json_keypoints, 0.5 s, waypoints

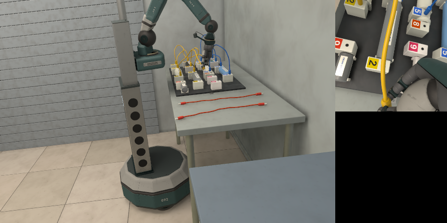R 353 -194 978, -49 -41 -77, 44 65 -62, 1, tips 16 35 124, 16 59 125, 7 45 63. Base. Camera -178 -1699 1371, 17 91 -39, 97 -22 -10
{"arm": {"points": [411.9, -144.9, 1070.3, 348.6, -200.5, 984.3, 357.9, -186.5, 971.0], "thumb": [15.6, 35.3, 124.1], "index": [16.5, 58.8, 125.2], "middle": [6.8, 44.8, 62.7]}, "base": [0.0, 0.0, 0.000]}

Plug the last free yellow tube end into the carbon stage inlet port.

{"arm": {"points": [420.6, -107.5, 1063.0, 355.9, -167.0, 980.7, 355.1, -149.5, 971.1], "thumb": [16.6, 42.2, 122.1], "index": [16.5, 51.8, 123.2], "middle": [6.7, 44.5, 63.1]}}
